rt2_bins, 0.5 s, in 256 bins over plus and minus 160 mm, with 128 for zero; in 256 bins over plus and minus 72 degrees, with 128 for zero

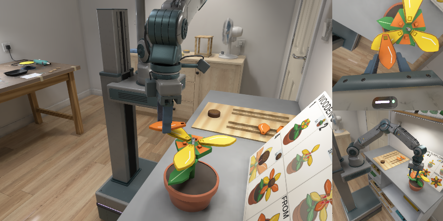R 357 -520 205, -3 0 -100, 60 -80 -1, 44. Base. Camera 554 -963 460, -36 84 -41, 92 40 0

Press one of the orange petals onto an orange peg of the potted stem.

0 141 100 124 128 128 118 181 128 128 128
